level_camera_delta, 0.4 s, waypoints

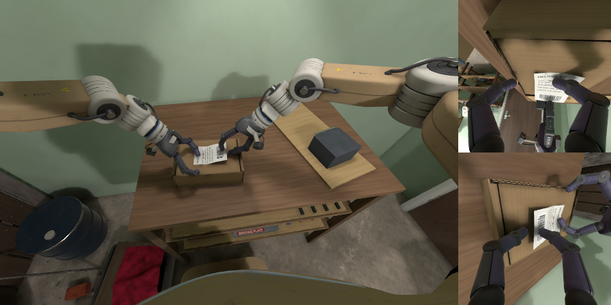R -6 439 374, -61 79 -5, -79 -62 -6, 18, tips 0 -19 146, 0 15 147. L -100 457 331, 59 81 -5, -7 10 99, 57, tips 0 36 135, 0 -38 138. Base. Head -9 50. Camera 541, 0 77 63, 100 0 0

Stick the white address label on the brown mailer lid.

R534486502500500504497t500504500i500500500 L498507498496499501506t500505503i500500500 B500500500 E501500
